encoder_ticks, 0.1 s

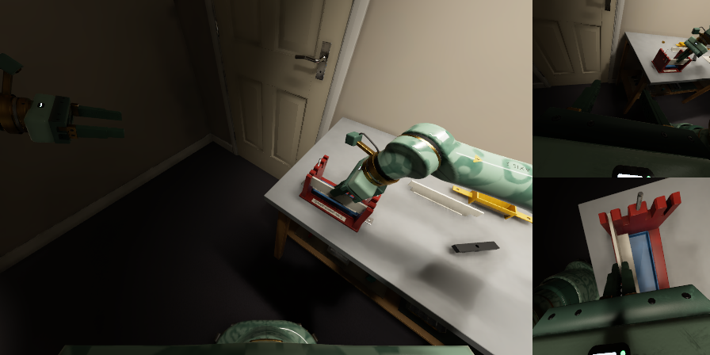R joints 76 61 -72 127 -132 84 -10, 459 -190 96, 26 31 -91, 77 -64 0, 4. L joints 77 83 -62 97 -57 63 -79, 539 350 251, 47 -77 -44, -86 -52 -1, 70. Torso joints 258. Base. Head 0 50. Camera 177 0 488, 64 0 -77, 0 -100 0
2918,2744,1231,3498,549,3001,1935,4,2925,2987,1345,3150,1398,2760,1147,70,258,0,0,2048,2049,2616

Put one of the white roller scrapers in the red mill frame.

2914,2745,1232,3497,550,2996,1936,0,2925,2987,1345,3150,1398,2760,1147,70,258,0,0,2048,2049,2616
